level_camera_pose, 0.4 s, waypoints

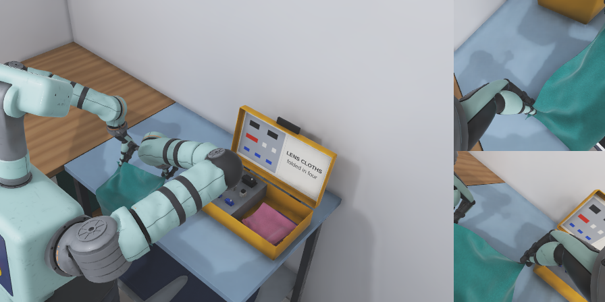R -133 1006 1046, -22 97 4, 63 11 77, 0, tips 10 47 102, 17 38 104, 2 42 105. L -284 1065 1150, -27 84 -48, -60 -53 -60, 0, tips 10 -39 104, 19 -42 105, 2 -43 106. Base. Camera 1910, 4 65 76, 100 -6 0
R467752511478597504563511577000t500500500i500500500m500500500 L429766538473584452440447440000t500500500i500500500m500500500 B500500500

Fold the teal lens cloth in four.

R469753513479598505563510577000t506515492i500491496m503493497 L432761542486589456435458437000t506473488i497517491m501510495
